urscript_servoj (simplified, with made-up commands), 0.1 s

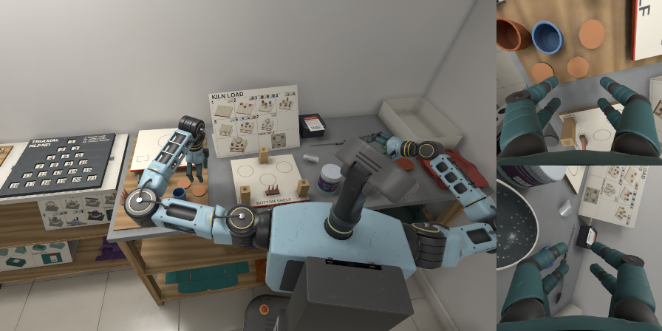R joints 52 73 -43 107 106 -47 -26, 563 -234 184, 57 65 -50, 33 37 87, 32, tips 18 -24 131, 19 24 131, -19 25 131, -19 -24 131. L joints 98 92 -85 109 -86 102 18, 384 441 130, 0 0 -100, 100 0 0, 57, tips 18 37 131, 19 -37 131, -19 -37 131, -19 37 131. Torso joints 637. Base. Camera -321 183 918, 70 6 -72, 11 -99 2
right: servoj([0.9155, 1.2762, -0.7547, 1.8738, 1.8570, -0.8143, -0.4602])
right: rq_move(181)
right: set_thumb([0.018, -0.024, 0.131])
right: set_index([0.019, 0.024, 0.131])
right: set_middle([-0.019, 0.025, 0.131])
right: set_ring([-0.019, -0.024, 0.131])
left: servoj([1.7129, 1.5974, -1.4820, 1.9052, -1.4964, 1.7884, 0.3149])
left: rq_move(124)
left: set_thumb([0.018, 0.037, 0.131])
left: set_index([0.019, -0.037, 0.131])
left: set_middle([-0.019, -0.037, 0.131])
left: set_ring([-0.019, 0.037, 0.131])
set_torso([0.637])
set_base([0.000, 0.000, 0.0000])

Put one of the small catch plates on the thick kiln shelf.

right: servoj([0.9137, 1.2768, -0.7543, 1.8708, 1.8606, -0.8138, -0.4645])
right: rq_move(182)
left: servoj([1.7133, 1.5952, -1.4814, 1.9065, -1.4956, 1.7892, 0.3188])
left: rq_move(123)
left: set_index([0.019, -0.037, 0.132])
left: set_middle([-0.019, -0.037, 0.132])
set_base([0.000, 0.001, 0.0004])
